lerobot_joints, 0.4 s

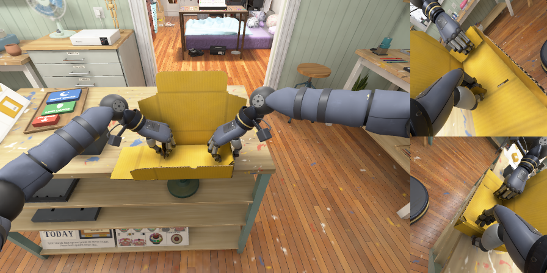R joints 98 31 -111 85 121 -51 -49, 550 -80 39, 2 -11 -99, 2 99 -11, 30, tips 16 27 124, 21 71 125, 4 73 125, -13 87 122, -27 71 109. L joints 63 35 -58 77 93 -73 -59, 594 132 18, 11 -2 -99, -2 100 -2, 0, tips 16 -42 122, 21 -53 125, 4 -52 123, -12 -50 121, -24 -49 108. Torso joints 627. Base. Head -1 42. Camera 127 -3 506, 75 -1 -66, -2 -100 0
{"right_j1.pos": 98.2, "right_j2.pos": 31.5, "right_j3.pos": -110.7, "right_j4.pos": 84.9, "right_j5.pos": 121.1, "right_j6.pos": -51.2, "right_j7.pos": -48.7, "right_grip.pos": 31, "right_thumb_x.pos": 15.6, "right_thumb_y.pos": 27.1, "right_thumb_z.pos": 123.7, "right_index_x.pos": 21.0, "right_index_y.pos": 70.7, "right_index_z.pos": 125.1, "right_middle_x.pos": 4.0, "right_middle_y.pos": 73.0, "right_middle_z.pos": 125.0, "right_ring_x.pos": -12.6, "right_ring_y.pos": 87.5, "right_ring_z.pos": 121.9, "right_little_x.pos": -27.2, "right_little_y.pos": 70.7, "right_little_z.pos": 108.8, "left_j1.pos": 62.8, "left_j2.pos": 34.5, "left_j3.pos": -58.1, "left_j4.pos": 76.8, "left_j5.pos": 93.1, "left_j6.pos": -72.8, "left_j7.pos": -59.3, "left_grip.pos": 0, "left_thumb_x.pos": 16.3, "left_thumb_y.pos": -41.6, "left_thumb_z.pos": 122.4, "left_index_x.pos": 21.4, "left_index_y.pos": -53.2, "left_index_z.pos": 125.5, "left_middle_x.pos": 3.9, "left_middle_y.pos": -51.6, "left_middle_z.pos": 123.2, "left_ring_x.pos": -12.3, "left_ring_y.pos": -49.8, "left_ring_z.pos": 120.7, "left_little_x.pos": -23.8, "left_little_y.pos": -48.7, "left_little_z.pos": 108.2, "t1.pos": 627.0, "forward.pos": 0.0, "left.pos": 0.0, "turn_left.pos": 0.0, "pan.pos": -1.1, "tilt.pos": 41.9}

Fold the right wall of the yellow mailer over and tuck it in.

{"right_j1.pos": 97.7, "right_j2.pos": 28.5, "right_j3.pos": -111.8, "right_j4.pos": 80.7, "right_j5.pos": 121.9, "right_j6.pos": -53.4, "right_j7.pos": -49.2, "right_grip.pos": 12, "right_thumb_x.pos": 16.5, "right_thumb_y.pos": 40.6, "right_thumb_z.pos": 120.1, "right_index_x.pos": 20.6, "right_index_y.pos": 64.9, "right_index_z.pos": 124.1, "right_middle_x.pos": 4.1, "right_middle_y.pos": 70.1, "right_middle_z.pos": 124.2, "right_ring_x.pos": -12.6, "right_ring_y.pos": 85.9, "right_ring_z.pos": 121.9, "right_little_x.pos": -27.2, "right_little_y.pos": 69.5, "right_little_z.pos": 108.8, "left_j1.pos": 61.8, "left_j2.pos": 33.1, "left_j3.pos": -59.2, "left_j4.pos": 73.3, "left_j5.pos": 92.9, "left_j6.pos": -73.0, "left_j7.pos": -60.9, "left_grip.pos": 0, "left_thumb_x.pos": 21.5, "left_thumb_y.pos": -78.9, "left_thumb_z.pos": 98.9, "left_index_x.pos": 18.6, "left_index_y.pos": -29.5, "left_index_z.pos": 113.1, "left_middle_x.pos": 4.8, "left_middle_y.pos": -41.9, "left_middle_z.pos": 118.6, "left_ring_x.pos": -11.6, "left_ring_y.pos": -45.9, "left_ring_z.pos": 119.0, "left_little_x.pos": -26.5, "left_little_y.pos": -48.6, "left_little_z.pos": 107.9, "t1.pos": 625.5, "forward.pos": 0.1, "left.pos": 0.0, "turn_left.pos": 0.0, "pan.pos": -1.0, "tilt.pos": 41.9}
